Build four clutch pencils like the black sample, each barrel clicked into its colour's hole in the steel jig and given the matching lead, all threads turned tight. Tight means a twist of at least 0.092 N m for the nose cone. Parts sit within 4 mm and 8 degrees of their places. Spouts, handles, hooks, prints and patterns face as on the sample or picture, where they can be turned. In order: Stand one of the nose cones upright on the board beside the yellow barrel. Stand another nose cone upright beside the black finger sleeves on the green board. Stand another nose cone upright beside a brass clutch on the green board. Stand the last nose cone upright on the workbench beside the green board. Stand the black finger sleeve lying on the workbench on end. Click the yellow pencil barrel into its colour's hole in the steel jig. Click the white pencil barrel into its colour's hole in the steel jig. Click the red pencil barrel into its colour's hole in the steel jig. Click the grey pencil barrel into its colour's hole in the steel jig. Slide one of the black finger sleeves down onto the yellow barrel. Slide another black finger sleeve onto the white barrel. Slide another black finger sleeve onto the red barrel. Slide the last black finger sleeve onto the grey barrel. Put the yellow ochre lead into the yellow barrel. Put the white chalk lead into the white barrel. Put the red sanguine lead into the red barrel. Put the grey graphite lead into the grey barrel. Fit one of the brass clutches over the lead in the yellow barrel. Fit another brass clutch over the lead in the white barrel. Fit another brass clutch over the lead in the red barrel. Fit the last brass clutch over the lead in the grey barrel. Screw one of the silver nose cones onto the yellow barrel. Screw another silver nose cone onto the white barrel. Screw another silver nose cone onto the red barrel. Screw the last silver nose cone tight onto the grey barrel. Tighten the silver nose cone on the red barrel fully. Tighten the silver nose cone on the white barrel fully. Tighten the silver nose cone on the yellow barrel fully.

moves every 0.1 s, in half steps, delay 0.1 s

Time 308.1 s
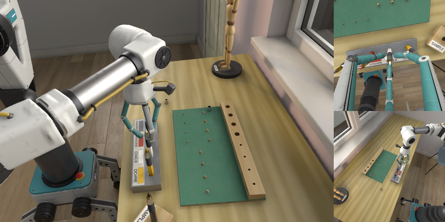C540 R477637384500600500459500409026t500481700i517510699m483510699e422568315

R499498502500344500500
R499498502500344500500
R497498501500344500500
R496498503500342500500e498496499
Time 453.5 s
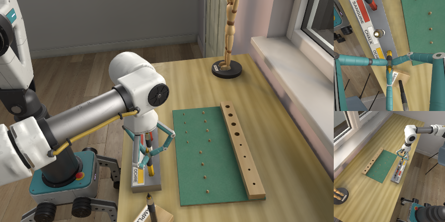C540 R478644366500600500571500430011t500488666i511506667m489506667e410571309

R498498504500536500500
R496498503500538500500
R497498501500540500500
R497498501500540500500i487496493
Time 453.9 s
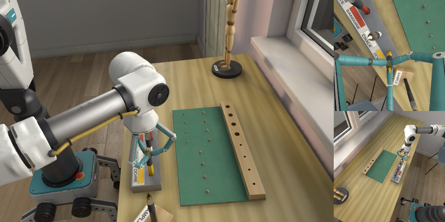C540 R478644367500600500556500417011t500488666i512505667m490507667e411571309

R497500501500540500500t500509494i485495492m512491492
R496500503500540500500t500511493i483495491m513489491
R498498504500532500500m514489490
R498498504500524500500
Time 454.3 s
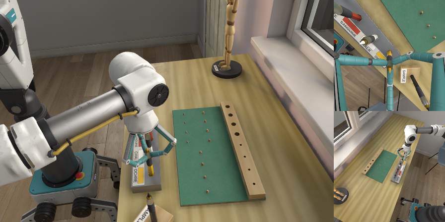C540 R478644367500600500536500407011t500489666i512505666m490508667e410571309

R499498502500518500500
R499498502500514500500
R499498502500514500500
R498498504500514500500
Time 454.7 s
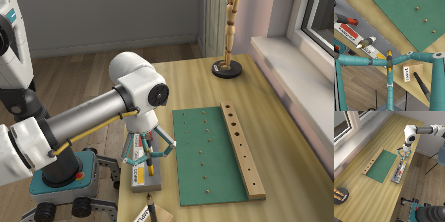C540 R478644367500600500527500404011t500489666i512505666m490508667e411571309

R496498503500514500500i482495490m514488490
R496498503500514500500
R497498501500514500500
R499498502500514500500i482496490m513487490
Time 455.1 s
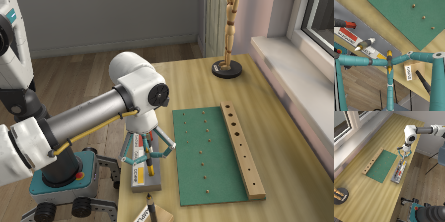C540 R478644367500600500520500402012t500489666i512505666m490508667e411571309

R499498502500514500500
R498498504500514500500
R496498503501522498500
R496498503501530498500t500510495i482498491m513485491e495492497
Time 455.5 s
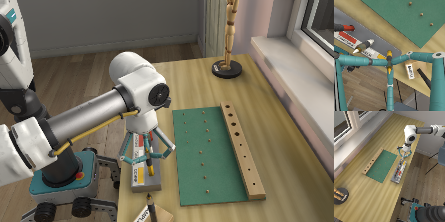C540 R478644367500600500511500401011t500489665i511504666m490509667e411571309

R496498503500528500500
R498498504500524500500
R498498504502518501500
R498498504500516500500
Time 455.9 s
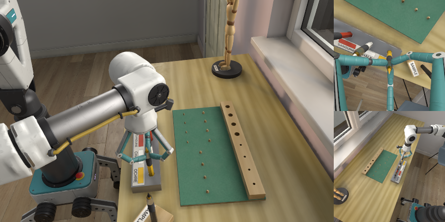C540 R478644367500600500497500400011t500489666i511505666m490509667e411570309

R497498501500496500500i481498490m513484490
hold
hold
hold
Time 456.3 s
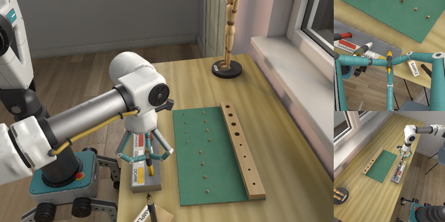C540 R478644366500600500499500400011t500489666i511505666m489508667e411570309

hold
R496496503500494500500t500506497i490499495m508491495
R496496503500490500500t500501500i499500500m501499500
Rt500499500i501500500m499500500
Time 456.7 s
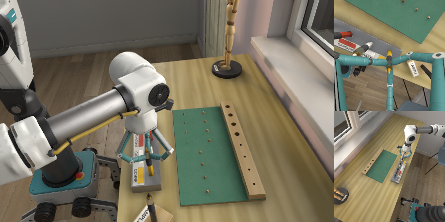C540 R478644366500600500502500400012t500488666i511505666m490508667e411570309

R499496502500500500500t500498500i501501500m499501500
R499498502501534498500t500498500i501501500m498501500
R499502502501570498500t500497500i502502500m498501500
R496504503500598500500t500494500i505504500m494502500
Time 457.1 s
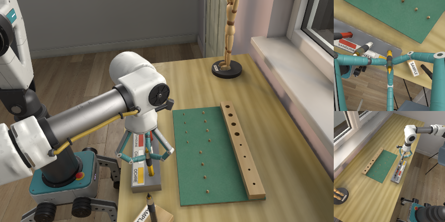C540 R478644367500600500488500401017t500486666i513506667m487510668e411570309

R496506503500604500500m495501500
R497514501500576500500t500496501
R499522502500542500500t500499501i500500501m500498500
R497520501t500503499i495498499m504496498
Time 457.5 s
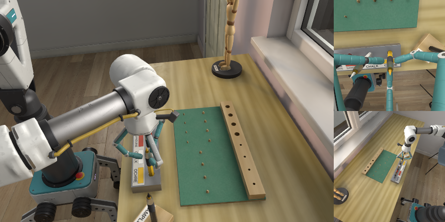C540 R478647367500600500445500417027t500480667i517509667m483511668e410571309

Rt500502500i499500500m502499500
Rt500504498i496498498m504498498
Rt500501501i498499501m501499501
Rt500504501i497498501m504498501
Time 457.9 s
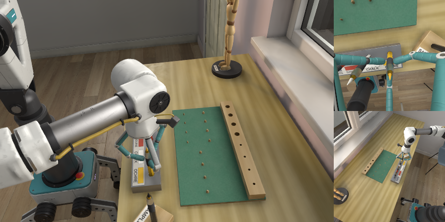C540 R478649367500600500443500418018t500484666i513508666m486508666e411572309

Ri497498501m503498501
Rt500504500i501500500m504498500
Rt500505500i501501500m504497500
Rt500505500m500500499
Rt500502499i496498499m503498498
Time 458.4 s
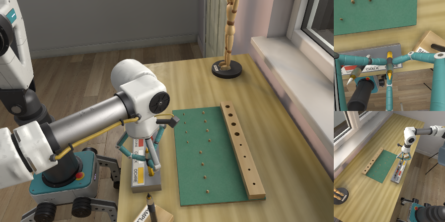C540 R478649367500600500443500418013t500488668i513508667m490506668e411572309

Rt500506495i490494495m509495494
Rt500510492i485491491m515491491
Rt500507495i490494494m511494494
Rm510494494
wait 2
R499498502500488500500
R499498502500474500500
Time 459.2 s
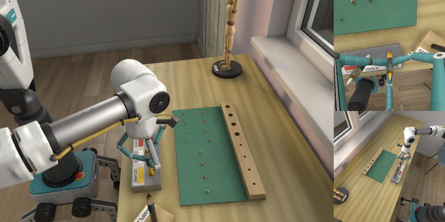C540 R478649367500600500444500417011t500489666i512506667m490506667e411572309

R499498502500462500500
R499498502500458500500
R499500502501456498500
R499500502501458498500i490493494m512495493
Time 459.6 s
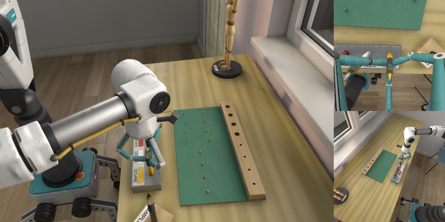C540 R478649367500600500464500407011t500489666i511508667m489505667e411572309

R499500502498470499500t500509494i489492493m514495492
Rt500510494i488490492m515494492
R498500504500494500500i487489491m516495491
Rt500510494
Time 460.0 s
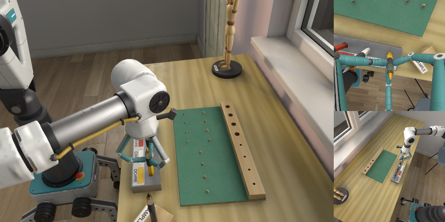C540 R478649366500600499476499403011t500489666i511508667m489504666e411572309

hold
hold
R499500502500490500500
R497500501500482500500
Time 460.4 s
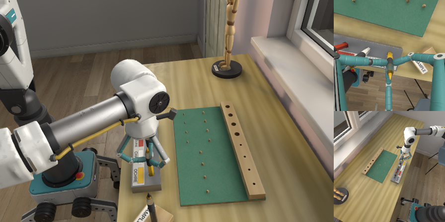C540 R478649367500600500478500403011t500489666i511508666m489504666e411572309

Ri487488491m517496491
R498500504500490500500
R498500504
hold
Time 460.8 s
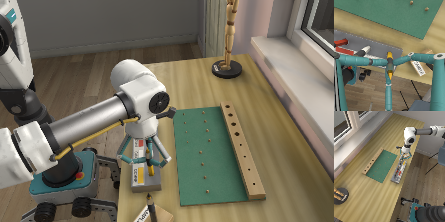C540 R478649367500600500485500401011t500489666i511508666m489504666e411572309

Ri488487491m517497492
hold
Rt500505497i493493496m509499496
Rt500501500i499500500m500499500
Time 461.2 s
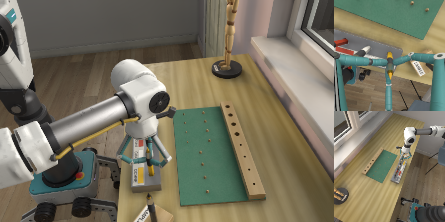C540 R478649367500600500485500401011t500489666i511508667m489504666e411572309

R497498501t500499500i500501500m499500500
Rt500498500i501501500m498500500
R497498501t500498500i502501500m498501500
Rt500497500i503501500m498502500
Rt500493500i506502500m495504500
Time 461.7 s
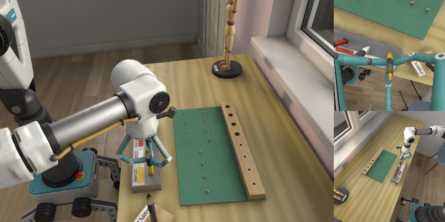C540 R478649366500600500485500401016t500487666i512510667m487505667e411572309

Rt500494501i504501501m496504501
Rm497504501
Rt500499501
Ri501499500
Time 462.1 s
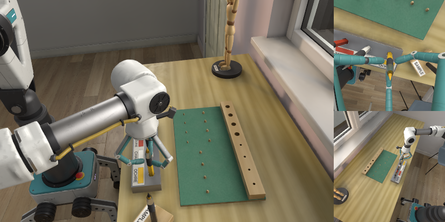C540 R478649367500600500485500401027t500480667i517511668m483510667e411572309

hold
R496486503t500497500i503501500m497502500
R496470503
R497444501t500497500
R499420502
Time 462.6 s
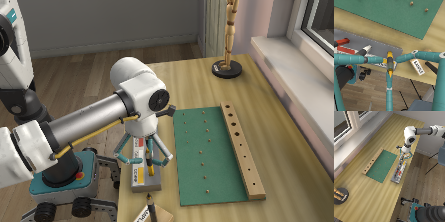C540 R478645367500600500485500401033t500477667i520512668m480512668e410571309

R499396502e501474498
R496378503
R496372503
R496376503
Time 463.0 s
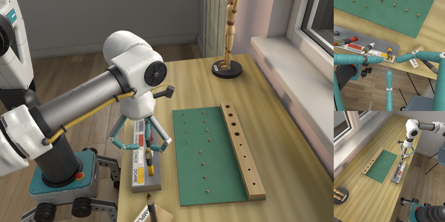C540 R478627367501600500485500401034t500477668i520512668m480512668e411567309

R496394503
R497418501
R496444503
R499468502
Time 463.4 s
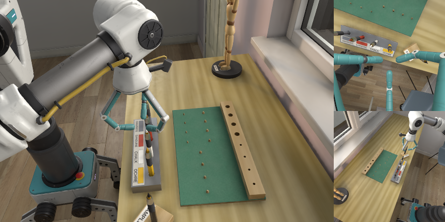C540 R478613367500600500485500401034t500477668i520512668m480512668e414564310

hold
hold
hold
R496490518500502500500t500503500i498498500m502499500
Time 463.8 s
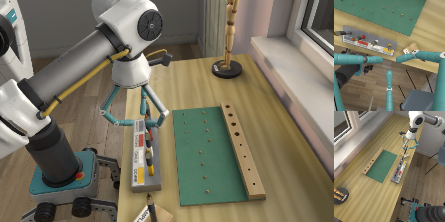C540 R478611367500600500485500401034t500477668i520512668m480512668e414564310

R494488535500506500500t500503498i496497498m504498498
R494498564500510500500t500502500i498499500m502499500
R494520582500514500500t500504498i496498498m504497498
R493558581500514500500t500507497i492496496m508495496
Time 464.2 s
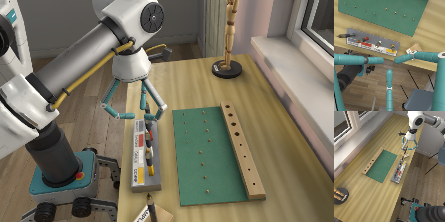C540 R478611375500600500480500402027t500480667i517510667m483510667e420565313

R493594565500512500500t500500501i501500501m500500501
R495620542500508500500i503502502m497502502e505530504
R496630527e493530497
R497626516
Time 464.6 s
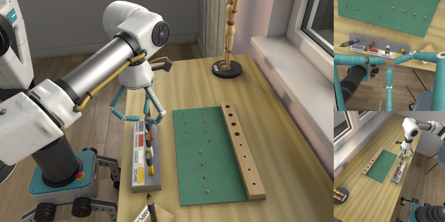C540 R477629383500600499475499403026t500480668i517510667m483510667e423569315

R496616509
R497594505
R498570504
R496542503
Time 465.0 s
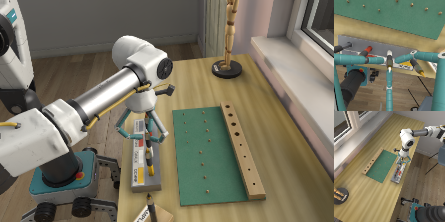C540 R477646384500600500475500403027t500480668i517510667m483510667e422574315

hold
R497504501
Rt500502500i499499500m502499500
Rt500503499i497498499m503498499
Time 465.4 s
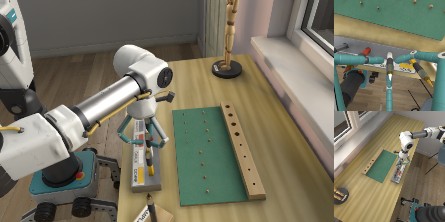C540 R477649384500600500475500403027t500480668i517510667m483510667e422574315

Rt500502500i498499500m501499500
Rt500505500i496498500m504498500
Ri496498501m504498501
Rt500505500
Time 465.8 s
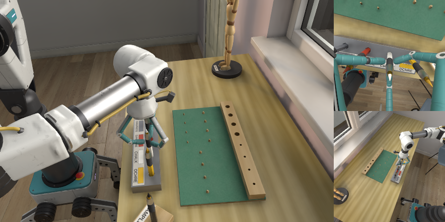C540 R477649384500600500475500403017t500486667i513508667m487508667e422574315

Rt500505500i496497500m504498500
Rt500505500i495497500m501500500
Rt500502498i497498498m503498498
R499498502500502500500t500506495i491495494m509495494
Rt500508494i489494492m512493493
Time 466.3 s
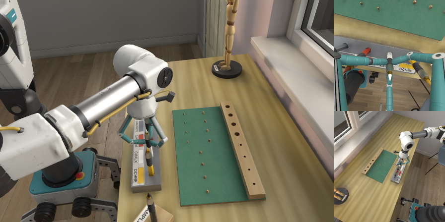C540 R477649384500600500475500403011t500489667i511506668m489507667e422574315

Ri490494493m511494494
hold
hold
R498496504500512500500i489494493m511493494
R498496504500524500500t500508495
